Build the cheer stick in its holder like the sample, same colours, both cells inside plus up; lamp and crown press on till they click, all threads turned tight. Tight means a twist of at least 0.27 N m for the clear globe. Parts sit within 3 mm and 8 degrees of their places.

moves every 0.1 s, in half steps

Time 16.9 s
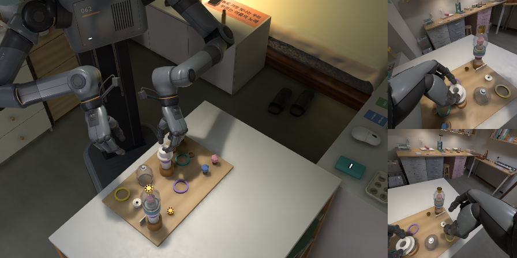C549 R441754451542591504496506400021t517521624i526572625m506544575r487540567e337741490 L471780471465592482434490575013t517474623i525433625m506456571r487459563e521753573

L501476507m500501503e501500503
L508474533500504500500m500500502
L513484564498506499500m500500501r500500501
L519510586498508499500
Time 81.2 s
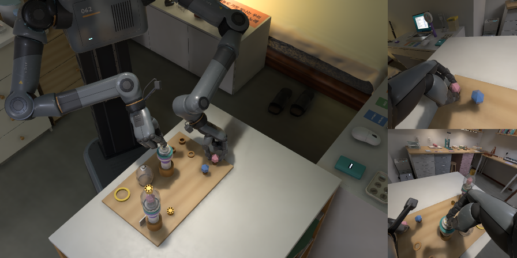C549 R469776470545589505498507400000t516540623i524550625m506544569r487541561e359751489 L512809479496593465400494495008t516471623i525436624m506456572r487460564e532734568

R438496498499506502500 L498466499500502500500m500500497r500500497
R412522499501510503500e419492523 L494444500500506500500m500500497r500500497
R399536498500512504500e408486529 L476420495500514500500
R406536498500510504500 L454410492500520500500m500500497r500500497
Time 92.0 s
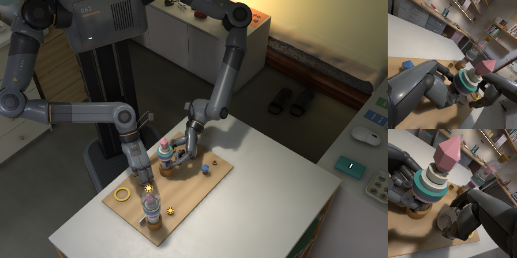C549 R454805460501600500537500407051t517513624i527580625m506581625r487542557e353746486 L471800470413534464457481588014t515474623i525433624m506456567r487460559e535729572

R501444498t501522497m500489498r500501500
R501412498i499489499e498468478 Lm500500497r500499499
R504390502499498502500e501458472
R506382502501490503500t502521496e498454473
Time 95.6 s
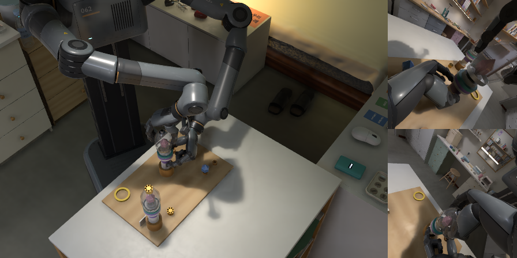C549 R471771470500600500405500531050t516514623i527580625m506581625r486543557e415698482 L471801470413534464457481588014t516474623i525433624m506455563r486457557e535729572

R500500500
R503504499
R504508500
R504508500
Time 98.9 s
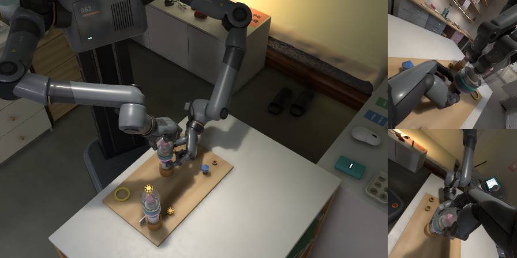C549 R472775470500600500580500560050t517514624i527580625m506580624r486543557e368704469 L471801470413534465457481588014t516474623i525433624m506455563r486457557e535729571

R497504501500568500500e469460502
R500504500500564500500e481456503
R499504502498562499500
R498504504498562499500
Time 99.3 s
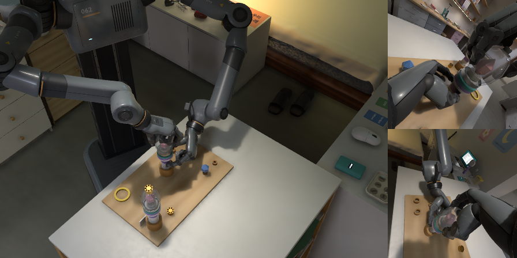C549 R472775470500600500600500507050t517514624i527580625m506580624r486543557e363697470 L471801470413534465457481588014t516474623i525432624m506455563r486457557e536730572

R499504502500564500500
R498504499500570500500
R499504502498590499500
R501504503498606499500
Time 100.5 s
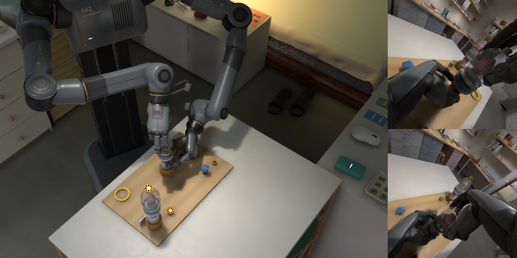C549 R472775471501600499488499401054t516512624i527582625m506582625r486543557e386721473 L471801470413534465457481588014t516474623i525433624m506455563r486457557e535729572

Rt501498500i500502500m500502500
R500500500t500493500i501506500m500506500r500499502
Rt500492500i501510500m500509500r500499505
Rt500494500i501507500m500506500r500499505
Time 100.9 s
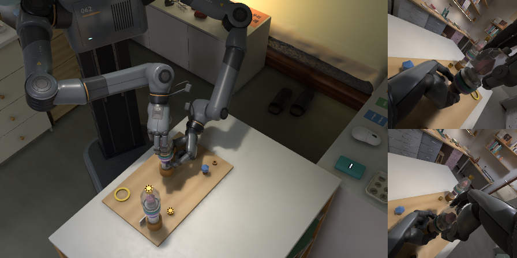C549 R472776471500600499488499401062t517508624i527586625m506586625r487542558e387721473 L471801470413534464457481588014t516474623i525433624m506455563r486457557e535729572

Ri500502500m500502500r500499506
R500498500500494500500r500499505e497490497 Lt510461483i497538480
R500498500502474501500r500499504e480482492
R498498499502450501500
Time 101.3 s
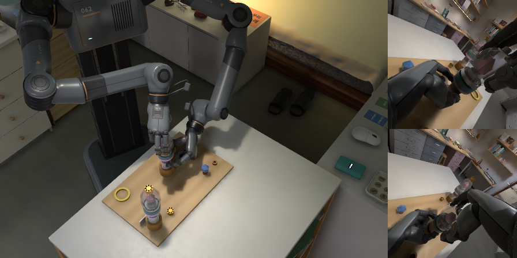C549 R472775471500600499497499400071t517503624i528590625m506590625r487540565e385719472 L471801470413534464457481588014t517475623i525433624m506455563r486457557e535729572

R498500499500426500500r500500501
R498500499501406498500e417466487
R498500499501392498500
R498498499500388500500e419452497
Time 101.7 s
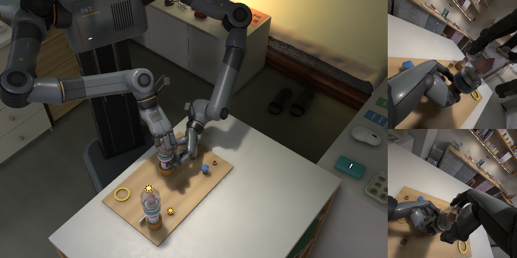C549 R472775471500600499558499419071t517503624i528590625m506590625r487540566e369713470 L471801470413534464457481588015t518475623i525433624m506455563r486457557e535729572

R497500501502388501500
R498500499503394499500
R501498498501410498500e487440499
R501498498501430498500e512430498
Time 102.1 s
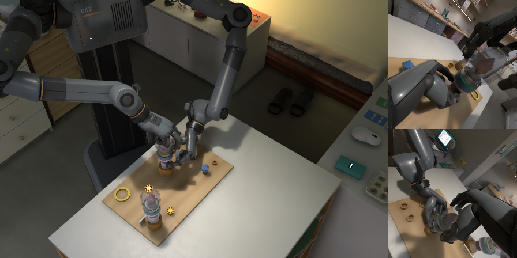C549 R471776471500600499598500481071t517503624i528590625m506590625r487540566e361701470 L471801470413534464457481588015t518475623i525433624m506455563r486457557e535730572

R501498498503438499500
R500498496502442501500
R501498498500440500500
R499500502500438500500
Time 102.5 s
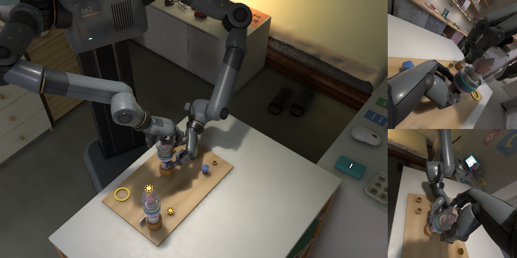C549 R472775470501600500597499525071t517503624i528590625m506590625r487540566e367692470 L471801470413534464457481588015t518475623i525433624m506455563r486457557e535730572

R499500502502438501500e519538497 Lt507461483
R499500502502428501500
R500500500500408500500
R500502500500394500500e585544504
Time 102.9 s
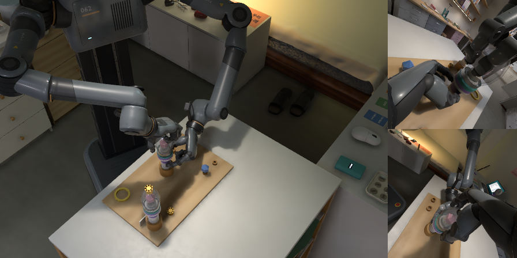C549 R471775470501600500569499572071t517503624i528590625m506590625r487540566e374703469 L471801470413534464457481588014t516474623i525433624m506455563r486457557e535729572

R502500501500386500500
R504498502499384502500
R502500501499384502500e618510533
R501500498499384502500
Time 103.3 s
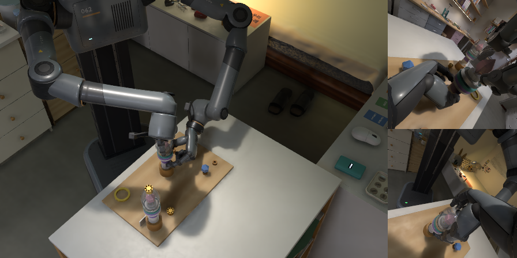C549 R472775470501600501503499600071t517503624i528590625m506590625r487540566e397708474 L471801470413534464457481588014t516474623i525433624m506455563r486457557e536730572

R501500498497384501500e597496544
R501500498497386503500t500504500i500495500m500495500
R501500498495394502500e556480532
R501500498497410501500t500504500m500495500e533476520
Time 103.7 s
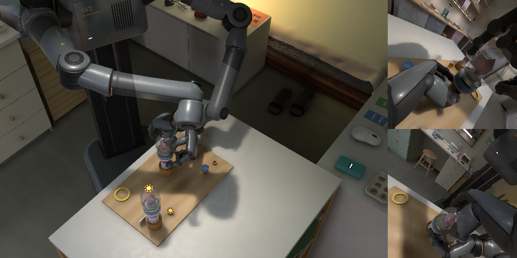C549 R472775471500600502428499569067t517505624i527588625m506588625r487540566e413707482 L471801470413534464457481588014t517474623i525433624m506455563r486457557e535729572

R499498497497432501500t500504500i500495500m500495500
R498500499497456501500t500504500i500495500m500495500
R498500499497480501500t500504500i500495500m500495500
Rt500504500i500495500m500495500
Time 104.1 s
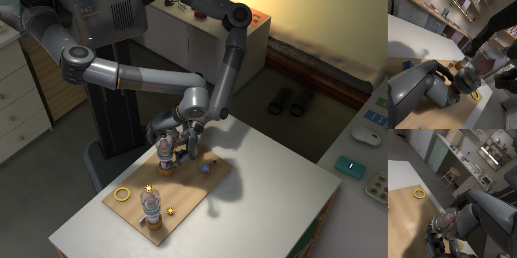C549 R472775470499600500405499531055t517510624i527581625m506581625r487540566e415704483 L471801470413534464457481588014t516474623i525433624m506455563r486457557e535729572

R501500498t500504500i500495500m500495500
Rt500501500i500499500m500499500
Rt501509500i500497500m500496499r500500499
Rt501519498i499492499m500492498r500500497e496510498
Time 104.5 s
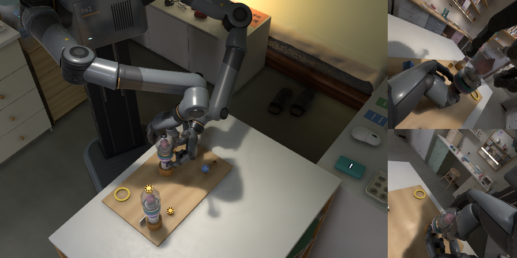C549 R472775470499600500405499531053t517510624i527580625m506579625r487540566e415704483 L471801470413534464457481588014t517474623i525433624m506455563r486457557e535729572

Rt502525496i499488498m500489497e494522498
R500500500500508500500r500500497
R500502500500528500500t502525496i499486498m500487497r500500497
R500502500500552500500t502524496
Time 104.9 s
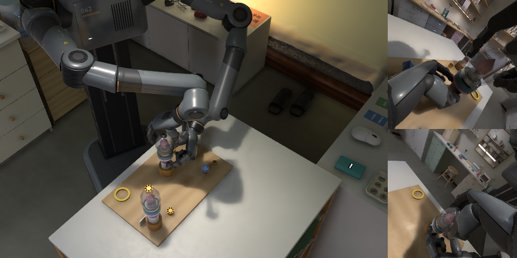C549 R472775470499600500408499539050t516513624i527580625m506579625r487540562e414708483 L471801470413534464457481588014t517474623i525433624m506455563r486457557e535729572

R498502499501578498500t503524496r500500497e481506488
R498502499500596500500r500500497
R497502497500608500500
R498502499501614498500r500501498e420502458
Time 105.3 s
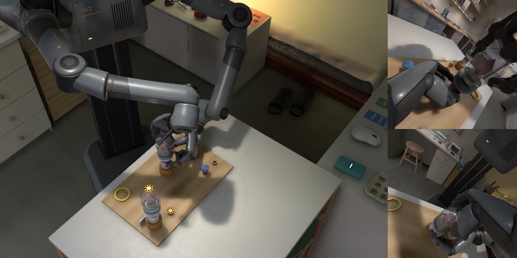C549 R472775470500600500452500588050t516513624i527580625m506579625r487540559e407710478 L471801470413534464457481588014t516474623i525433624m506455563r486457557e535729572

R498504499501616498500
R496504498500618500500e386494462
R496504498500616500500r500501499
R498504499501616498500e383482480
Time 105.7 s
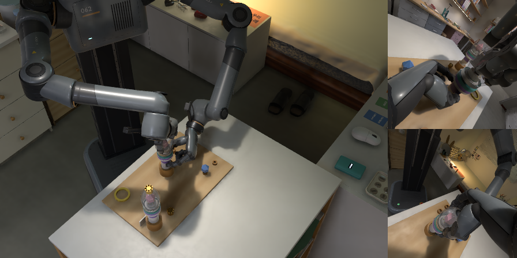C549 R472775470500600500524500597050t516513624i527580625m506579624r487541558e385708470 L471801470413534464457481588014t516474623i525433624m506455563r486457557e535729571

R497504501499614497500
R496504500498606499500e415450496
R496504500501588498500
R497504501501570498500
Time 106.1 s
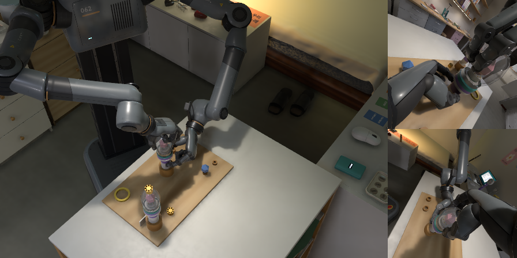C549 R472775470500600500590500544050t516513624i527580625m506579624r487542557e368700469 L470801470413534465457481588014t516474623i525433624m506455563r486457557e535729571

R497504501498564499500
R497504501498562499500e477484504
R498504504500560500500
R498504504500560500500
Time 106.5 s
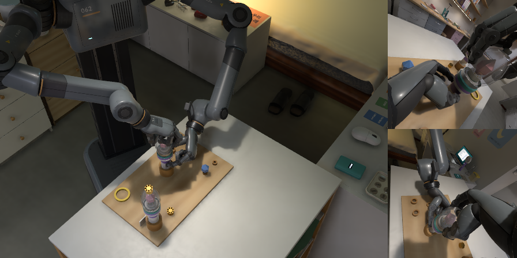C549 R472775470501600500600499500050t516513624i527580625m506578624r487542557e363696470 L470801470413534465457481588014t516474623i525433624m506455563r486457557e535729571

R498504504500564500500
R498504504500580500500t504524496r500501499
R501504503497600501500
R501504503497614501500e555554499
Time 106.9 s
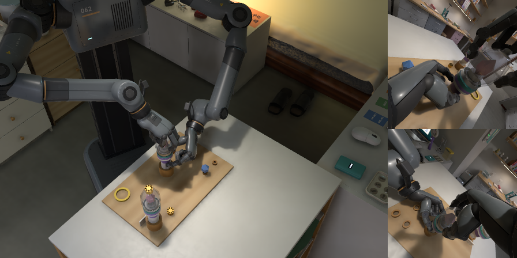C549 R472775470501600500583500444050t517513624i527580625m506578624r486543556e363708470 L470801470413534465457481588014t516474623i525433624m506455563r486457557e535729572

R501504503498616499500
R501504503498610499500e586540505
R501502503499600502500t503521497i499488499m500489498
R501502503498582504500t501509499i500495499m500495499
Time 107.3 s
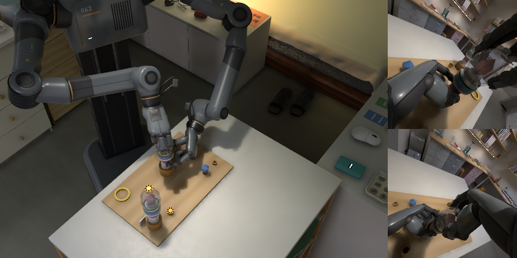C549 R472776470501600500517500401050t517512624i527580625m506578625r486543556e379717471 L471801470413534464457481588014t516474623i525433624m506455563r486457557e535729572

R501502503499560502500t500499500i500501500m500501500e557522513
R499502502499534502500t500499500i500501500m500501500
R499502502t500499500i500502500m500502500
Rt500498500i500502500m500502500
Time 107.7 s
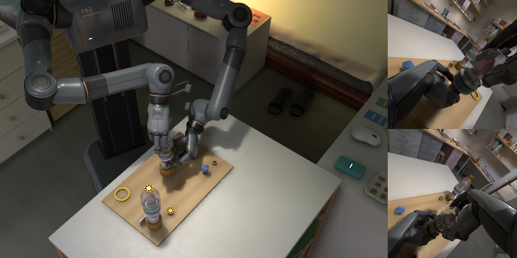C549 R472776470500600499488499401054t516510624i527582625m506580625r486543556e387720473 L471801470413534464457481588014t516474623i525433624m506455563r486457557e535729572

R499500502500500500500t501496500i500504500m500505500r500500501
Rt500492500i501509500m500511500r500499505
R500500500t500494500i501507500m500509500
Rm500505500r500499505
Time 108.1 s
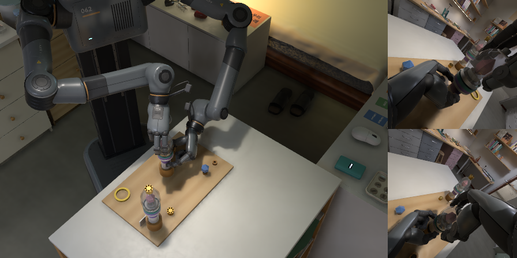C549 R472776471500600499488499401069t517504624i527589625m506590625r487542560e387720473 L471801470413534464457481588014t516474623i525433624m506455563r486457557e535729572

Rr500499505
R500500500500482500500m500499500
R500498500500460500500r500499504
R498498499500434500500 Lt509461484
